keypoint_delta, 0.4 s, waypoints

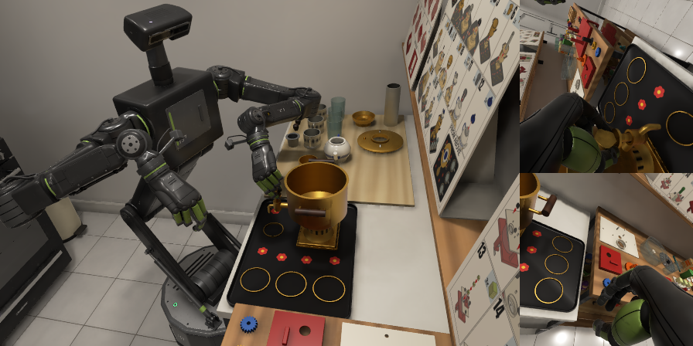R -227 572 665, -1 100 1, 81 1 -58, 18, tips 15 30 124, 23 63 126, 6 63 125, -10 40 66, -21 39 60. L -29 665 871, 48 87 -12, 24 1 97, 8, tips 15 -30 124, 15 -62 125, 7 -45 62, -10 -43 56, -22 -42 51. Base. Camera 827, -7 56 82, 99 12 0

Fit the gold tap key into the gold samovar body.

R500500500496500503503500497t500500499i500500500m500500500r500500500l500500500 L500503499497499493501499509t501489497i502514495m500500500r500500500l501500500 B500500500
